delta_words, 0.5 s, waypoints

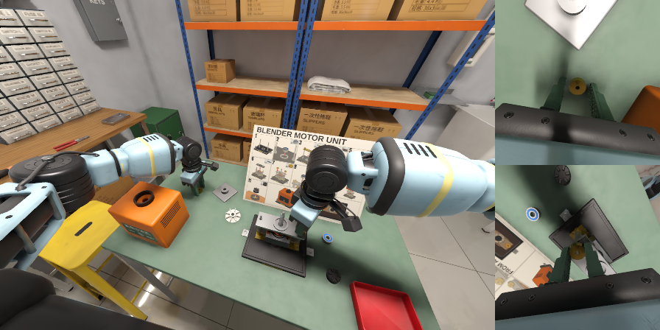R 150 415 236, 1 100 0, -69 0 -73, 24. L -205 528 471, 0 100 0, -30 0 -95, 38. Base. Head 12 40. Camera 1345, 0 64 77, 100 0 0

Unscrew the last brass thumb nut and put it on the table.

R away 1 cw 19 open 11 L left 1 down 1 tipaway 0 B500500500
